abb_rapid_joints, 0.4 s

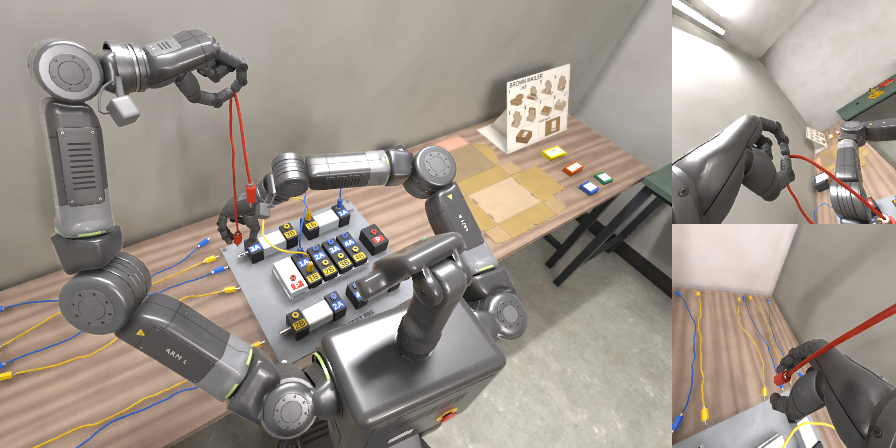R joints 118 0 -92 81 105 -54 35, 411 209 1116, -16 11 -98, 60 80 0, 29, tips 15 23 124, 23 68 126, 7 68 125, -10 40 66, -21 39 60. L joints 133 42 -62 59 142 -84 -22, 390 186 1508, 15 -64 -75, -18 73 -66, 0, tips 20 -39 107, 23 -52 108, 7 -45 63, -10 -43 56, -22 -42 51. Torso joints 275. Base. Camera -171 291 1863, 56 -32 -76, -39 -92 10
T_ROB_R: MoveAbsJ [117.8,0.1,-92.3,81.3,104.6,-54.5,34.6], vmax, fine, tool0;
T_ROB_R: g_MoveTo 29.3;
T_ROB_R: Set_thumb [15.2,23.4,124.1];
T_ROB_R: Set_index [23.4,67.7,125.5];
T_ROB_R: Set_middle [6.7,67.8,125.5];
T_ROB_R: Set_ring [-10.1,40.2,66.4];
T_ROB_R: Set_little [-21.0,38.8,59.7];
T_ROB_L: MoveAbsJ [132.7,42.4,-61.8,58.6,141.6,-83.5,-21.6], vmax, fine, tool0;
T_ROB_L: g_MoveTo 0.0;
T_ROB_L: Set_thumb [19.7,-38.5,107.4];
T_ROB_L: Set_index [23.3,-52.1,108.1];
T_ROB_L: Set_middle [6.8,-44.8,63.0];
T_ROB_L: Set_ring [-9.8,-42.6,55.7];
T_ROB_L: Set_little [-21.9,-41.8,50.9];
Set_torso [274.6];
Set_base [0.0,0.0,0.0];

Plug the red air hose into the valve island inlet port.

T_ROB_R: g_MoveTo 16.0;
T_ROB_R: Set_thumb [15.2,29.3,124.2];
T_ROB_R: Set_index [23.4,59.1,125.6];
T_ROB_R: Set_middle [6.7,59.2,125.5];
T_ROB_R: Set_ring [-10.2,40.2,66.7];
T_ROB_R: Set_little [-21.2,39.2,59.4];
T_ROB_L: Set_thumb [18.3,-48.0,102.2];
T_ROB_L: Set_index [20.4,-45.2,103.3];
T_ROB_L: Set_middle [6.8,-44.1,63.6];
T_ROB_L: Set_ring [-10.2,-42.0,56.1];
T_ROB_L: Set_little [-21.6,-41.8,51.0];
Set_base [0.1,0.2,0.0];
